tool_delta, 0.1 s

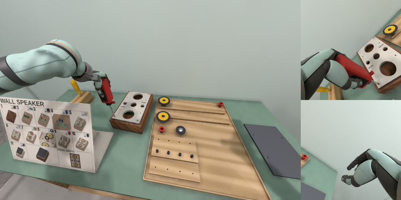R 528 208 240, 11 94 32, 32 -34 88, 9, tips 13 24 104, 13 55 106, 5 37 62. L -204 269 364, 0 100 1, -14 1 -99, 36, tips 13 -14 104, 17 -63 106, 3 -63 105. Base. Head 9 29. Camera 523, -2 67 74, 100 4 0

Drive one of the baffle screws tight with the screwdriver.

R501501500500500500501t500499500i500500500m500500500 L500499504499500500485t502473493i500518496m500512497 B500500500
